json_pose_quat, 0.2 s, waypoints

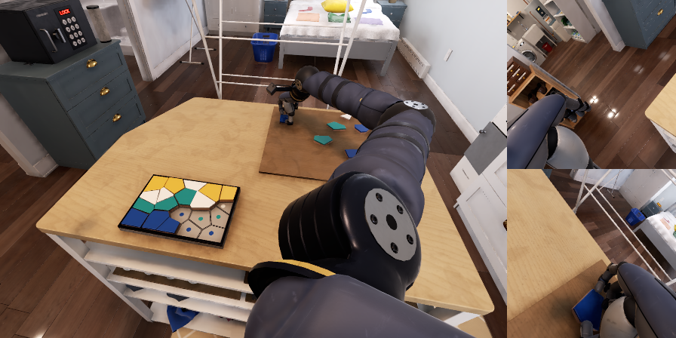R 354 -792 13, 0 0 -100, 68 -74 0, 28, tips 17 17 107, 16 77 108, 6 44 69, -10 41 61, -21 40 56. L 610 -8 232, 1 0 -100, -100 0 -1, 96, tips 15 12 123, 21 -106 124, 4 -106 125, -13 -107 122, -28 -104 102. Base. Head -61 44. Camera 89 -72 496, 35 -63 -70, -88 -48 0
{"right": {"position": [0.354, -0.792, 0.013], "rotation": [0.001, -0.932, -0.363, 0.000], "gripper": 0.028, "thumb": [0.017, 0.017, 0.107], "index": [0.016, 0.077, 0.108], "middle": [0.006, 0.044, 0.069], "ring": [-0.010, 0.041, 0.061], "little": [-0.021, 0.040, 0.056]}, "left": {"position": [0.610, -0.008, 0.232], "rotation": [0.003, -0.708, 0.706, -0.001], "gripper": 0.096, "thumb": [0.015, 0.012, 0.123], "index": [0.021, -0.106, 0.124], "middle": [0.004, -0.106, 0.125], "ring": [-0.013, -0.107, 0.122], "little": [-0.028, -0.104, 0.102]}, "base": [0.000, 0.000, 0.000], "head": [-1.067, 0.772]}

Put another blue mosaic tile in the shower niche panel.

{"right": {"position": [0.354, -0.792, 0.016], "gripper": 0.013, "thumb": [0.017, 0.024, 0.105], "index": [0.017, 0.070, 0.106], "middle": [0.006, 0.044, 0.068], "ring": [-0.010, 0.042, 0.060], "little": [-0.021, 0.040, 0.054]}, "left": {"rotation": [0.003, -0.708, 0.706, 0.000]}, "base": [0.000, 0.000, 0.001], "head": [-1.065, 0.772]}
